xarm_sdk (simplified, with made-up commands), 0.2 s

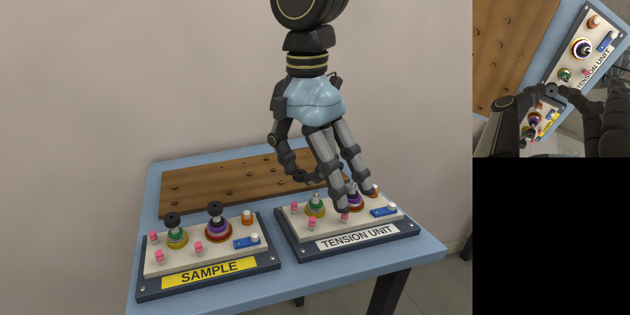R 521 -153 115, 1 -1 -100, -99 10 -1, 21, tips 0 -22 176, 30 111 168, 0 21 178, -30 103 172. Base. Camera 307 201 382, 64 -59 -50, -71 -70 -8
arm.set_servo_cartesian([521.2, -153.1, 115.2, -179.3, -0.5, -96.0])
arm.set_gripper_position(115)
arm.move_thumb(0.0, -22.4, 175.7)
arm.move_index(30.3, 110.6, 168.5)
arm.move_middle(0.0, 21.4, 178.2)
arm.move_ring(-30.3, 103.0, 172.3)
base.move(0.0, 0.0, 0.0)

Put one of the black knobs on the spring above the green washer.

arm.set_servo_cartesian([498.5, -156.7, 114.5, -179.7, -0.1, -91.7])
arm.set_gripper_position(31)
arm.move_thumb(0.0, -17.2, 174.1)
arm.move_index(30.3, 110.9, 168.2)
arm.move_middle(0.0, 12.8, 175.5)
arm.move_ring(-30.3, 102.9, 172.4)
